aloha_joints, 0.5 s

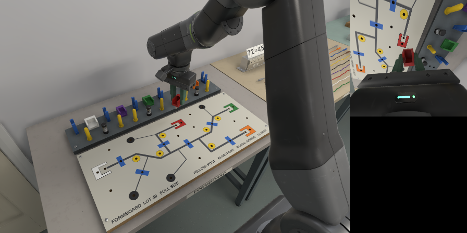R joints -2 42 79 0 59 70, 597 -48 98, 0 0 -100, 93 38 0, 27. Torso joints 434. Base. Camera 100 306 591, 60 -41 -69, -55 -83 2
[-0.034, 0.731, 1.378, -0.005, 1.030, 1.221, 0.25, 0.434, 0.000, 0.000, 0.000]

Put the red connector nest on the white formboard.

[-0.060, 0.754, 1.502, 0.001, 0.885, 1.595, 0.00, 0.434, 0.000, 0.000, 0.000]
